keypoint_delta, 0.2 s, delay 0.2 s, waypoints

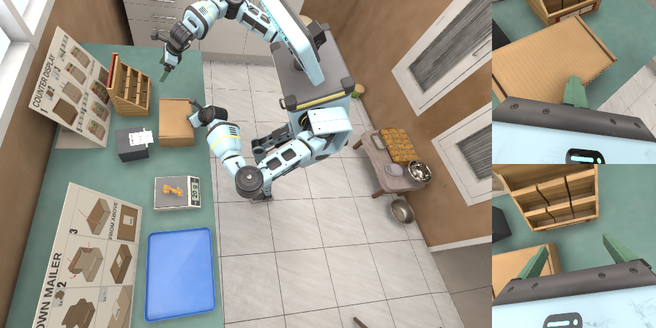R -237 823 895, -46 89 -6, -15 -1 99, 104. L -95 902 711, -56 69 45, 63 0 78, 0. Base. Camera 987, 16 87 47, 98 -18 0

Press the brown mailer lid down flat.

R499501500 L499500500502502500502502500 B500500500
